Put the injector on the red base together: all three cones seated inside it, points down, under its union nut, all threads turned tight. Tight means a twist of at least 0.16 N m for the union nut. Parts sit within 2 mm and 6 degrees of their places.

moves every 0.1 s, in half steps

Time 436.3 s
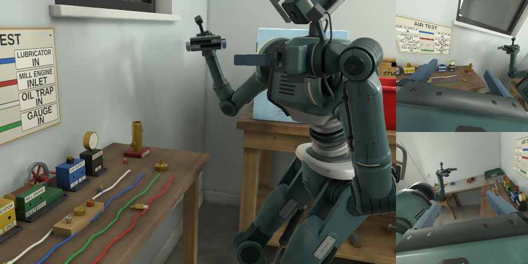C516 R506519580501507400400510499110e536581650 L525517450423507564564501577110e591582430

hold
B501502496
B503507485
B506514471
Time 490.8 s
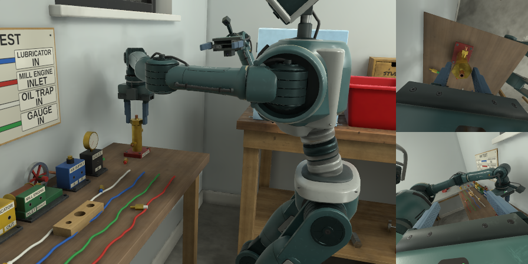C516 R515519585455507411411510546110e574581634 L449583564500600500599500484048e475532493

L500502500500390497500
L500500500498390499500
L500498500500390500500
L500498500500390500500
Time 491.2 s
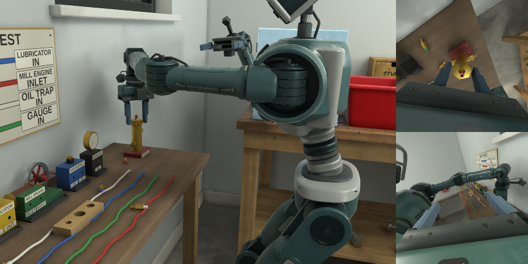C516 R515519585455507411411510546110e574581633 L449583564500600500580500560048e475532493

L500500500498390499500
L500502500498390499500
L500500500498390499500
L500500500498390499500
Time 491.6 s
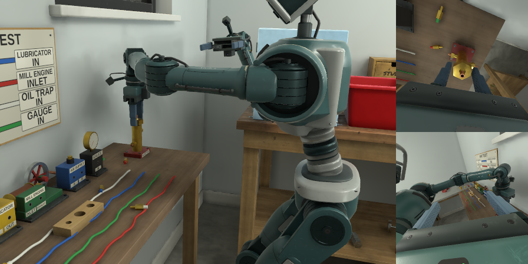C516 R515519585455507411411510546110e574581634 L449583564500600500512500599048e475533493

L500500500498392499500
L502500501500392500500
L500500500500390500500
L500500500498390499500
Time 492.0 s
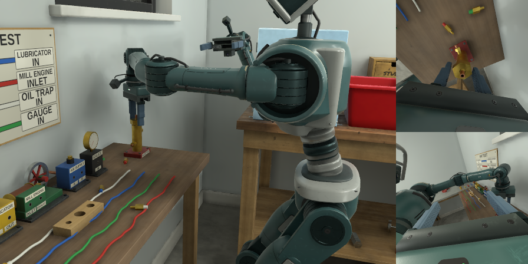C516 R515519585455507411411510546110e574581634 L449583564500600500437500577048e475533493

L500500500498404499500
L500500500500444500500
hold
hold
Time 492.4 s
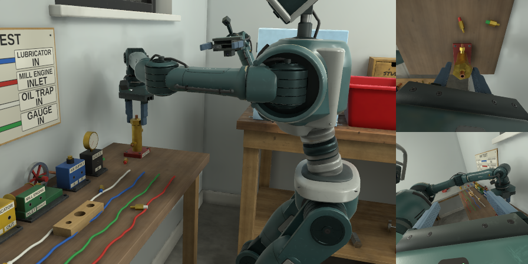C516 R515519585455507411411510546110e574581634 L449583564500600500414500551048e475533493

L500500500500500500482
hold
hold
hold
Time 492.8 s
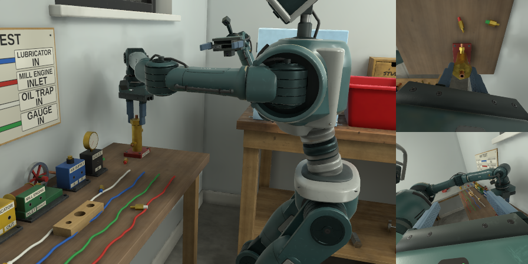C516 R515519585455507411411510546110e574581634 L449583564500600501414500551037e475533493

L501500498498514499500
L501500498498554499492
L501500498500590500500
L501500498500606500500
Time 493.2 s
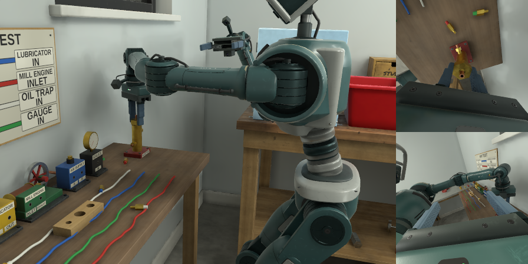C516 R515519585455507411411510546110e574581634 L449583564500600500445500583037e475533493

L501500498500610500500
L501500498502612501500
L501500498502612501500
L501500498502610501500
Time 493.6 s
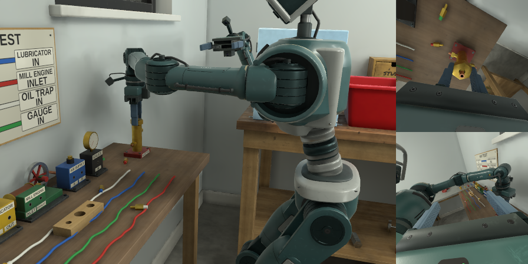C516 R515519585455507411411510546110e574581634 L449583564501600499522500597037e475532493

L501500498502610501500
L501500498502610501500
L501500498503610500500
L501500498504610501500
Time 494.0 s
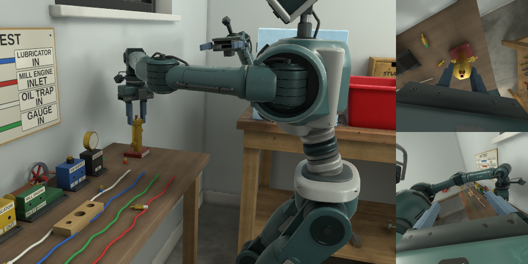C516 R515519585455507411411510546110e574581634 L449583564500600499586500552037e476532494

L501500498504612501500
L501500498503610500500
L501500498503610500500
L501500498503610500500
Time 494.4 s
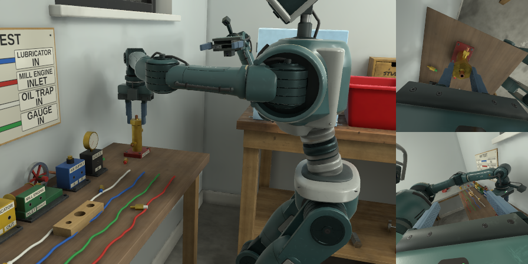C516 R515519585455507411411510546110e574581634 L449583564500600500597500474037e475531493

L501500498503610500500
L501500498503610500500
L501500498503612500500
L501500498503612500500
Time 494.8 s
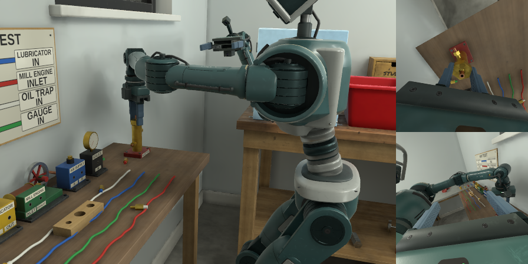C516 R515519585455507411411510546110e574581634 L449583564500600499547499412037e475531493

L501500498502610501500
L501500498502610501500
L501500498503610500500
L501500498503610500500
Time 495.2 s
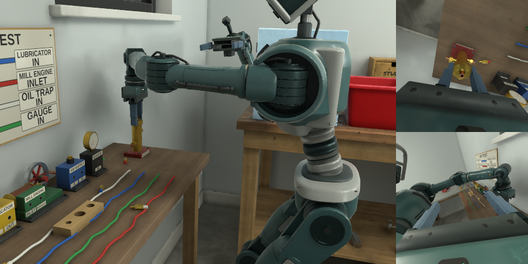C516 R515519585455507411411510546110e574581634 L449583564500600499470499405037e475531493

L501500498503610500500
L503500500503610500500
L503500500503598500500
L503500500503558500500
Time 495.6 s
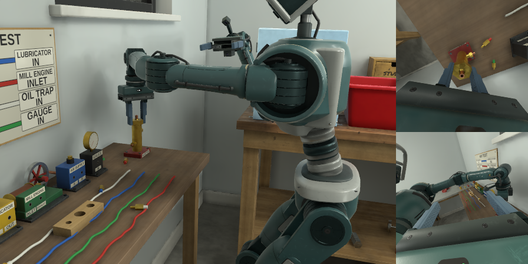C516 R515519585455507411411510546110e574581634 L449583564500600499414499449037e476531493

hold
hold
L500500500500500500500
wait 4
L500500500500500500512
hold
hold
hold
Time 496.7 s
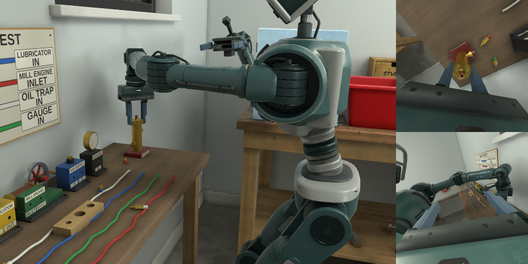C516 R515519585455507411411510546110e574581634 L449583564500600499412499452037e476531494

hold
hold
hold
hold
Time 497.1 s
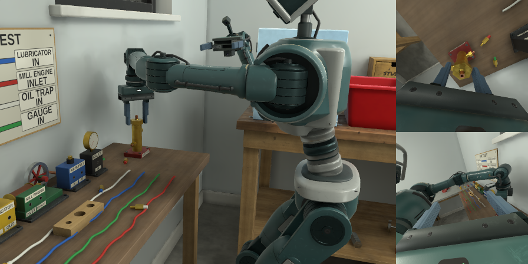C516 R515519585455507411411510546110e574581634 L449583564500600499412499452049e476531494

L500500500501476498500
L501500498501434498500
L501500498501402498500
L502500501500392500500
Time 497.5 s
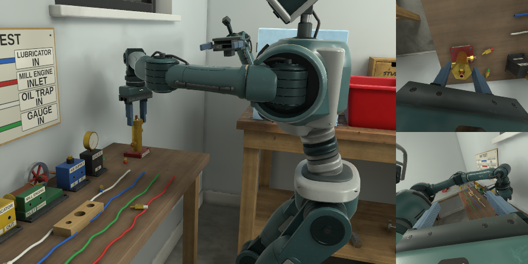C516 R515519585455507411411510546110e574581634 L449583564500600500447500415049e475531493

L502500501500390500500
L500500500500390500500
L498500499498390499500
L500500500498390499500
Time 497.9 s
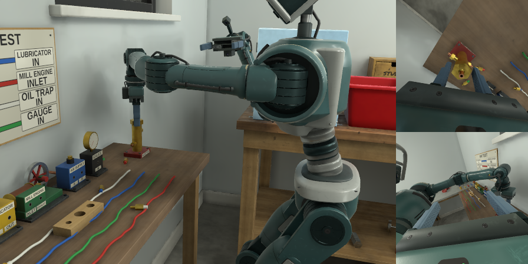C516 R515519585455507411411510546110e574581634 L449583564500600500525500403049e475531493

L500500500498390499500
L500500500500390500500
L500500500500390500500
L500500500500390500500
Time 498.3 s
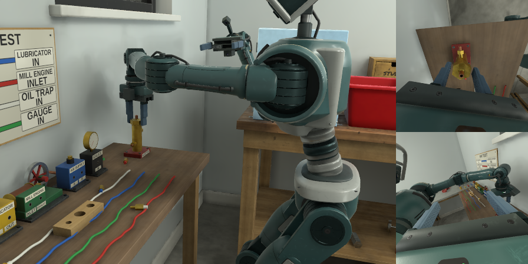C516 R515519585455507411411510546110e574581634 L449583564500600500587500451049e475531493

L500500500498390499500
L500500500498390499500
L500500500500392500500
L500500500500392500500
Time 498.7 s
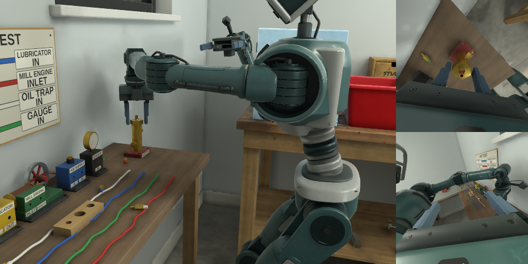C516 R515519585455507411411510546110e574581634 L449583564500600500598500519049e475531493

L500500500500390500500
L500500500498390499500
L500500500498390499500
L500500500500390500500
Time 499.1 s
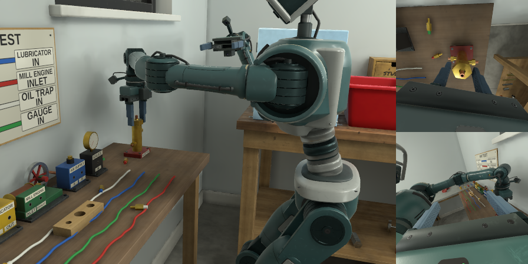C516 R515519585455507411411510546110e574581634 L449583564500600500554500584049e475531493

L500500500500390500500
L500500500498390499500
L500502500500390497500
L500502500500392500500
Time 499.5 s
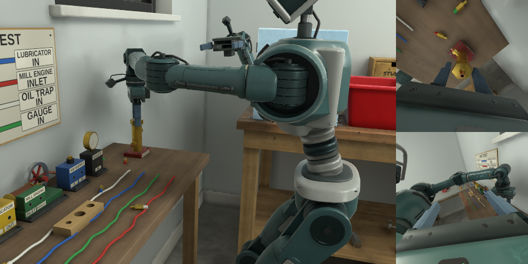C516 R515519585455507411411510546110e574581634 L449583564500600500476500597049e475531493

L500500500500390500500e497508500
L500498500498390499500
L500500500498414499500
L500500500500458500500
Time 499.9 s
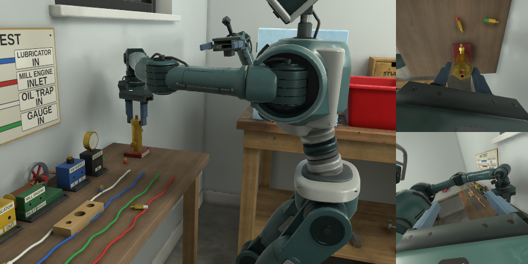C516 R515519585455507411411510546110e574581634 L449583564500600500415500553049e475532493

hold
hold
L500500500500500500481
hold
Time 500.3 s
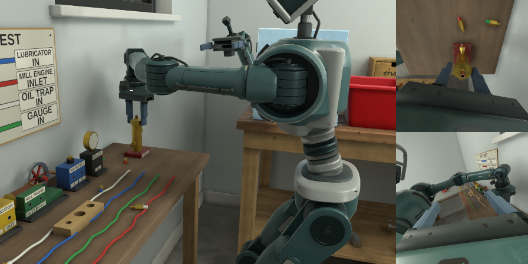C516 R515519585455507411411510546110e574581634 L449583564500600500414500551041e475532493

hold
hold
hold
L501500498498500499492
L501500498498524499500
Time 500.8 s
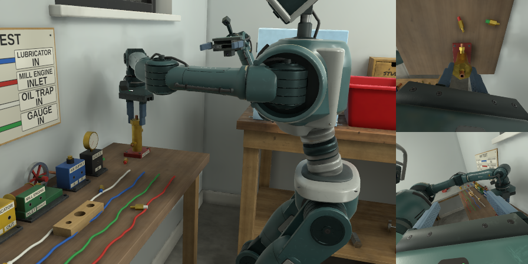C516 R515519585455507411411510546110e574581634 L449583564500600501414500551037e475532493

L501500498500568500500
L501500498500598500500
L501500498500608500500
L501500498500610500500
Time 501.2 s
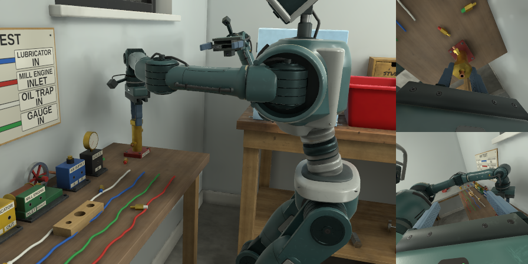C516 R515519585455507411411510546110e574581634 L449583564501600500469500595037e475532493

L501500498502610501500
L500500500502610501500
L500500500502610501500
L500500500502610501500
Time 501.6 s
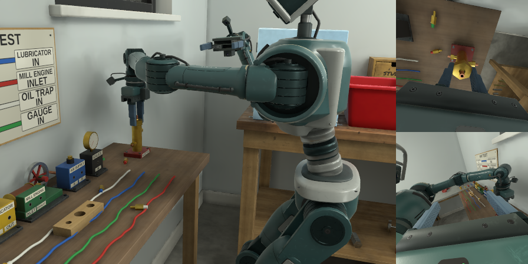C516 R515519585455507411411510546110e574581634 L449583564501600499547500588037e476532493

L500500500503610503500
L500500500504610501500
L500500500503610500500
L502500501503610500500
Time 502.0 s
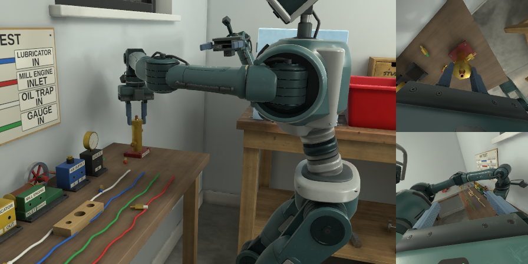C516 R515519585455507411411510546110e574581634 L449583564500600499596500527037e476531493

L502500501503610500500
L502500501503610500500
L502500501503610500500
L502500501504610498500
